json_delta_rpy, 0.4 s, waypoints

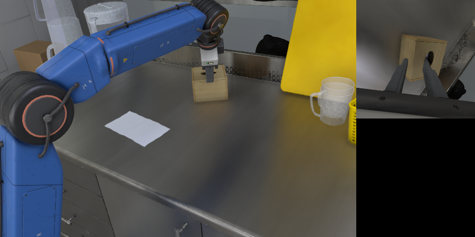R 1046 -64 961, 42 34 -84, 66 53 54, 36. Camera 221 -695 1432, 61 59 -52, 64 -76 -11

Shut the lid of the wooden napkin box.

{"arm": {"position": {"x": -41.4, "y": -12.1, "z": 65.1}, "rotation": {"roll": 0.1, "pitch": 0.0, "yaw": 0.0}, "grip": 0.91}}
